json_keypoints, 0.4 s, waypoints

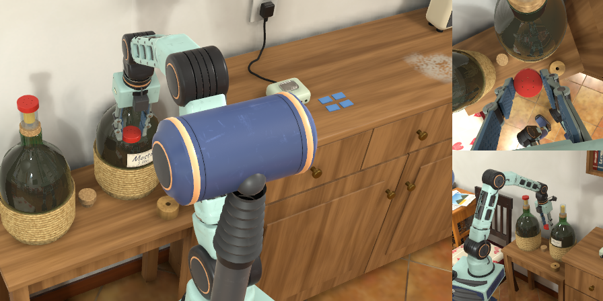R 517 -213 294, 16 -7 -98, -44 -90 0, 46. Base. Camera -465 710 1507, 44 -59 -68, -73 -67 11
{"arm": {"points": [498.3, -203.6, 411.7, 531.6, -182.7, 293.6, 502.7, -242.4, 293.5]}, "base": [0.0, 0.0, 0.000]}

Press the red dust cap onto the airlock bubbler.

{"arm": {"points": [530.4, -237.9, 544.9, 561.0, -223.0, 426.7, 536.2, -271.3, 426.6]}, "base": [-0.1, 0.1, 0.000]}
